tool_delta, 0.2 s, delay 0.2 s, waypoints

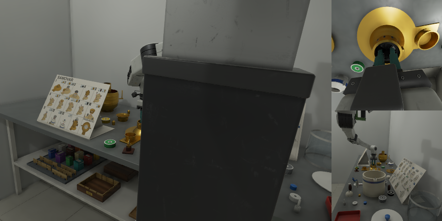R -86 391 1097, 0 100 0, -45 0 -89, 19. Base. Camera 469, 2 28 96, 100 -9 0

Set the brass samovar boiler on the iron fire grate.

R500500470500501499540 B500500500
